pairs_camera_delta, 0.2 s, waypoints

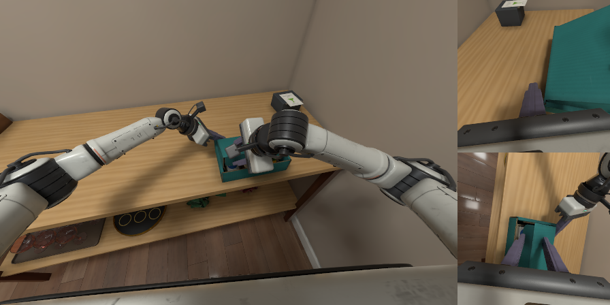R 23 7 508, -31 17 94, -18 -98 11, 45. L -26 -58 666, 61 18 77, 50 66 -55, 0. Base. Head -4 50. Camera 508, 0 -64 -77

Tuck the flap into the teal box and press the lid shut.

R: position x=+1 y=+8 z=+5 rotation rx=+0.4 ry=-0.1 rz=+0.2 grip=-1 | L: position x=+1 y=+1 z=+0 rotation rx=+0.0 ry=-0.1 rz=-0.1 | base forward=+0 left=+0 turn_left=+0.0
